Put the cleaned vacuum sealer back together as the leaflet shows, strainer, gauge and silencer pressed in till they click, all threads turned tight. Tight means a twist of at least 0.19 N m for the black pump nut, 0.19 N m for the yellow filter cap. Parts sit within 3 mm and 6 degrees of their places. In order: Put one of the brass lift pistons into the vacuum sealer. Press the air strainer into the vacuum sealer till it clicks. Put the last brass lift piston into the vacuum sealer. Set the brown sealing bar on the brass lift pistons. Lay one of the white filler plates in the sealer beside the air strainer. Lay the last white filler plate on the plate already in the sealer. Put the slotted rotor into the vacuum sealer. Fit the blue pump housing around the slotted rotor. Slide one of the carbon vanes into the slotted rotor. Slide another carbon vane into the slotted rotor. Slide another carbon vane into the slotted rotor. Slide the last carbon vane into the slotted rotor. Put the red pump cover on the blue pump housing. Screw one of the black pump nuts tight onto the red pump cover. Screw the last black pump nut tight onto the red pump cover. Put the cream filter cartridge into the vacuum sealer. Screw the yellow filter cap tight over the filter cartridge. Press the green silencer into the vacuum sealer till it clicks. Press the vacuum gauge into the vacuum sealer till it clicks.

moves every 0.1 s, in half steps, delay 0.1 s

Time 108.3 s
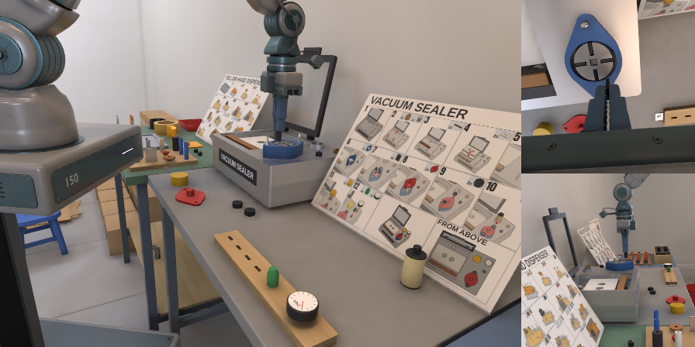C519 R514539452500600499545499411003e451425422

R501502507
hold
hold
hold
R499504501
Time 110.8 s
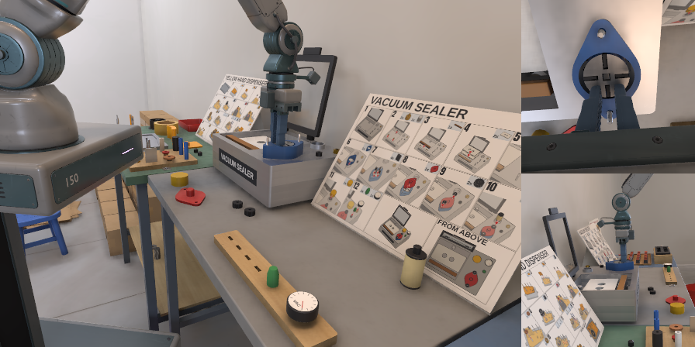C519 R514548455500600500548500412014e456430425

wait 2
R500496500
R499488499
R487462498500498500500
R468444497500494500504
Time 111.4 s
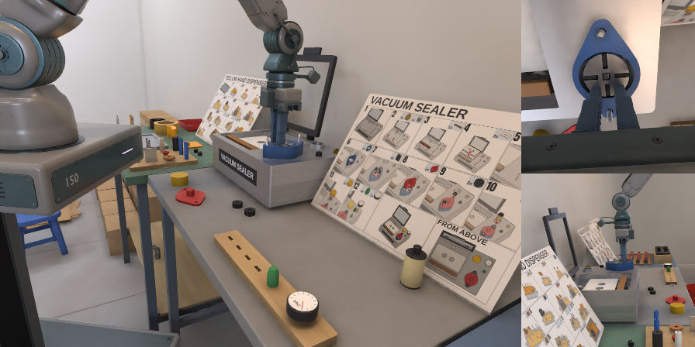C519 R514547455500600500548500412014e456429424

R434462495500488500500
R404498490500482500517
R393532489500480500500
R396550489500482500503
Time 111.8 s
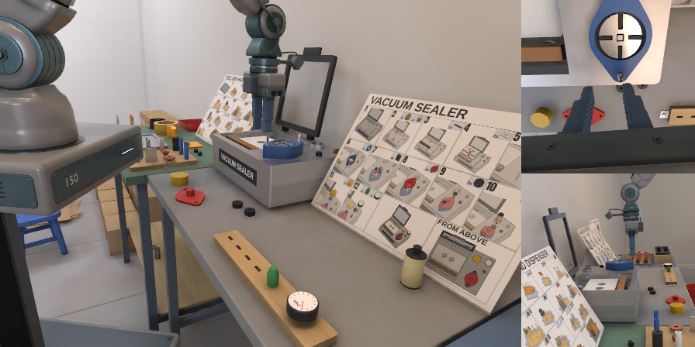C519 R501541454500600500555500417033e445421422

R401562492499482501500
R407568493499482501500
R410574493500484500500
R415576493500484500500
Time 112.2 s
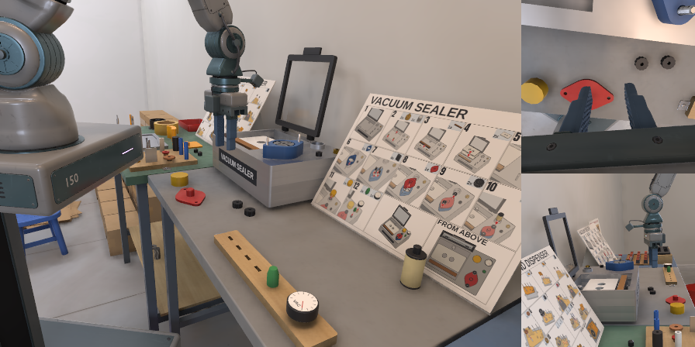C519 R480553452500600500566500425036e442420425

R427572494500486500500
R441566494500488500500
R458556495500492500500
R473544497
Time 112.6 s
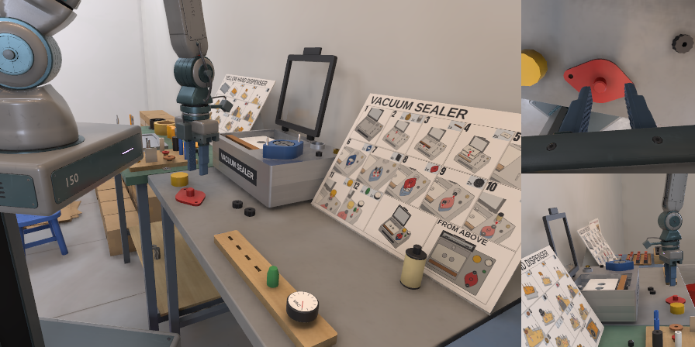C519 R464569451501600500573500432036e447425436

R487524498500498500500
hold
R501500499
hold
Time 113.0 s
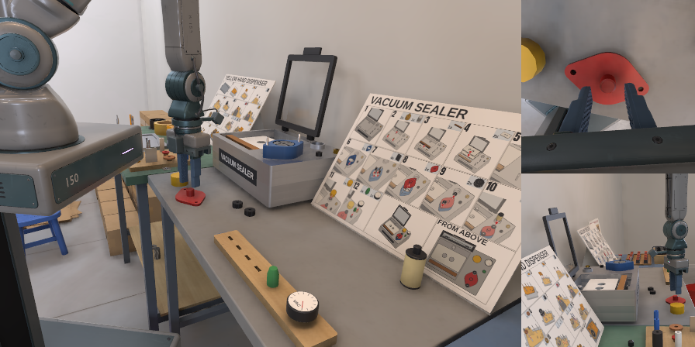C519 R460575450501600500575500434036e449429443

hold
hold
R499512501
R500524503
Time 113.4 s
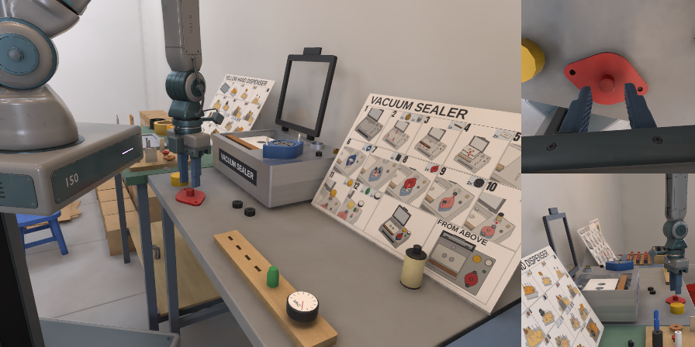C519 R461575450501600500575500434036e450429443

R501528501
R500524500
R499518499
R500514500
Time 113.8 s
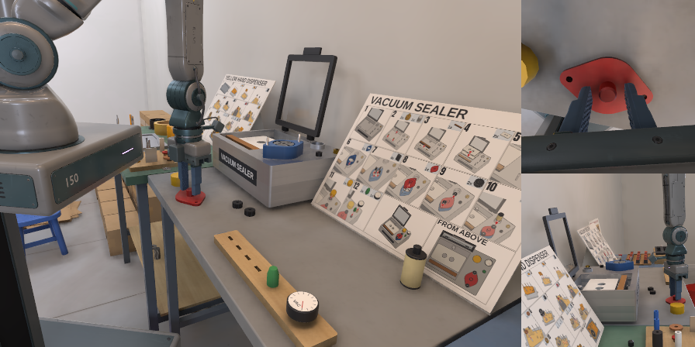C519 R460580450500600500575500434036e453434447

hold
R500502500
hold
R500500500500500500464
hold
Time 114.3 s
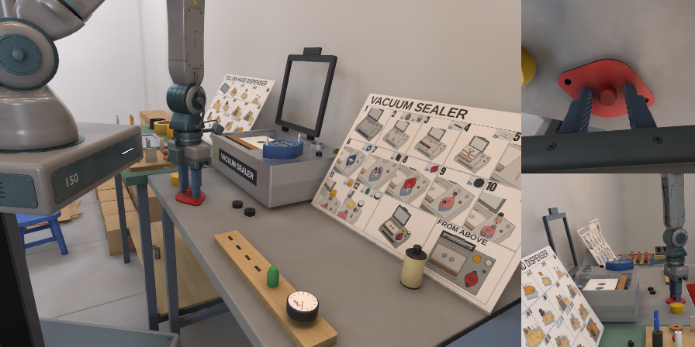C519 R461582451501600500575500434036e454435449

hold
hold
hold
hold
R500488500
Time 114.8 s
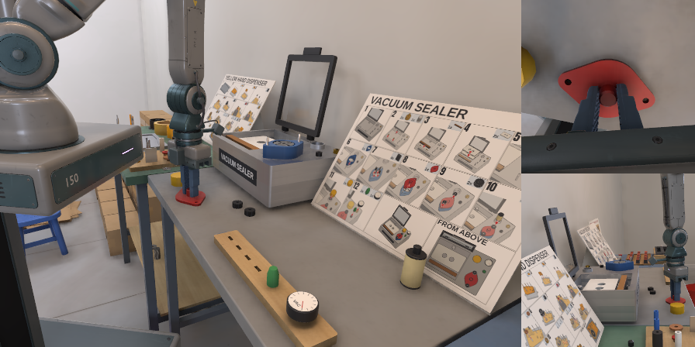C519 R461582451500600500575500434019e454435449

R500472500
R506446500500504500500
R514422501500510500500
R532404503500524500500
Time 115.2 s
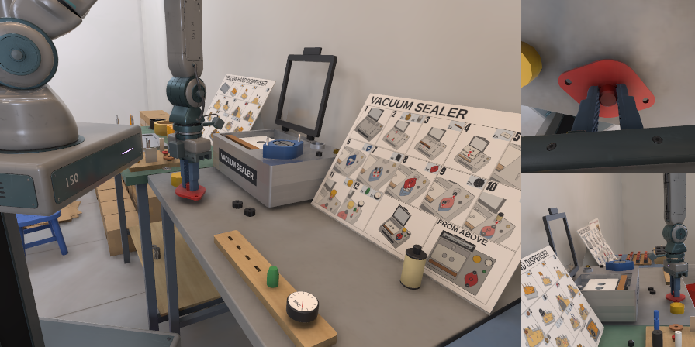C519 R461576451501600500574500433019e450430444

R549398504500540500500
R563406507499552501500
R572418508501556501500
R577432511500558500500e484490479
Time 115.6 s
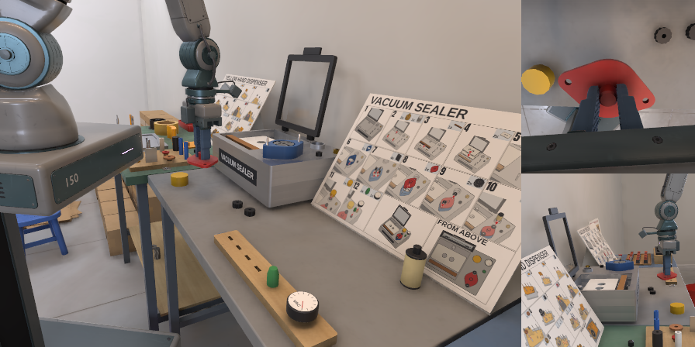C519 R470555451501600499554499416019e439418428

R576444509500560500500
R576454509500560500500
R576460509500560500500
R576466509499560499500
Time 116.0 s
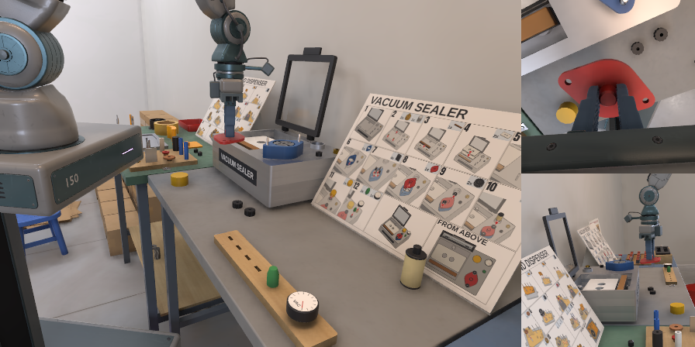C519 R486543453500600500513500401019e437417425

R576472509499560499500
R576480509500558500500
R575488508501558499500
R568498506500554497500
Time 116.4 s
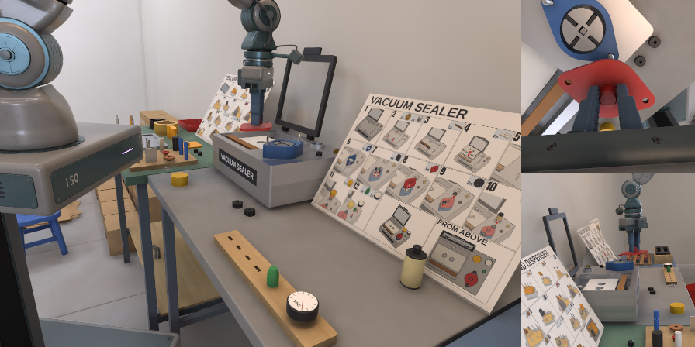C519 R503536455500600499470499405019e442420429

R559506506499546499500
R545516505500536500500
R534522504500526500500
R517514501500514500500
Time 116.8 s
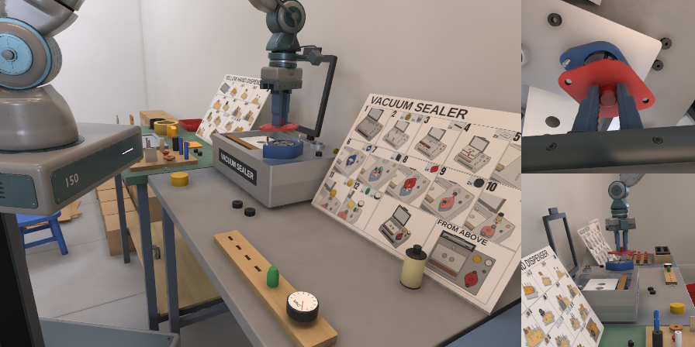C519 R515538456500600499439499421019e449426433

R506504500
hold
hold
hold
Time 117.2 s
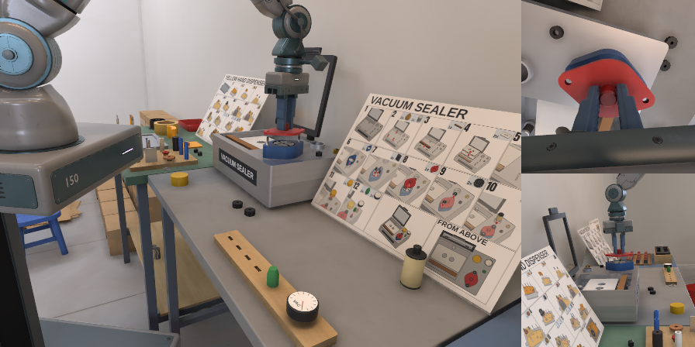C519 R518540457500600499434499425019e452428434

R499502501500500497500
R499508501
R499510501
R500510500
R500510500
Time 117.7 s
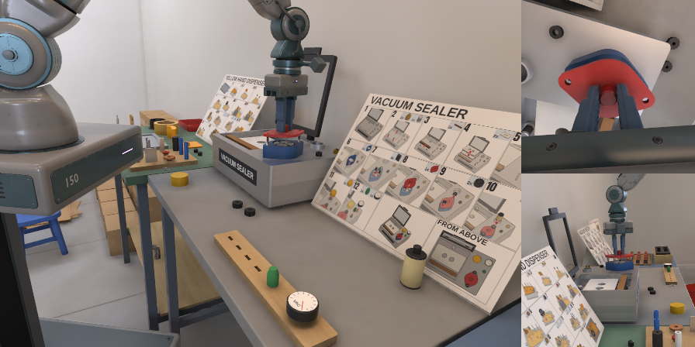C519 R517541457501600499434500425019e452428434

R500510500
R500512500
R500512500
R499512499501500499500
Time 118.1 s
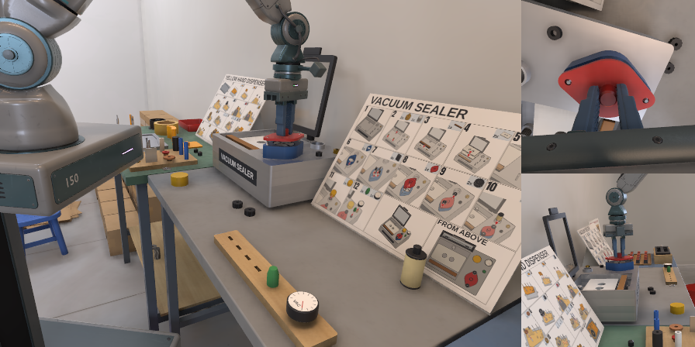C519 R518543457501600499434500425019e453429435

R499510499
R499510499
hold
hold
